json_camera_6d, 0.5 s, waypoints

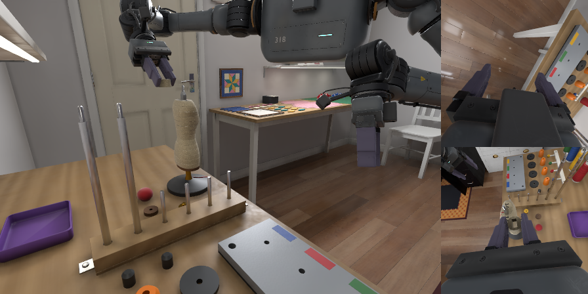R -141 -169 569, 48 81 -34, -77 21 -60, 29. L 306 28 467, -2 100 -5, -62 -5 -78, 94. Base. Camera 297, -2 -95 -31
{"right": {"position": [-0.141, -0.169, 0.569], "rotation": [0.415, -0.555, -0.722, -0.772, 0.206, -0.602], "gripper": 0.029}, "left": {"position": [0.306, 0.028, 0.467], "rotation": [0.783, -0.018, -0.622, -0.622, -0.049, -0.782], "gripper": 0.094}, "base": [0.000, 0.000, 0.000]}

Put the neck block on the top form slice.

{"right": {"position": [-0.113, -0.183, 0.570], "rotation": [0.358, -0.546, -0.758, -0.832, 0.181, -0.524], "gripper": 0.024}, "left": {"position": [0.306, 0.028, 0.466], "rotation": [0.783, -0.020, -0.622, -0.622, -0.050, -0.782], "gripper": 0.094}, "base": [0.000, 0.000, 0.000]}
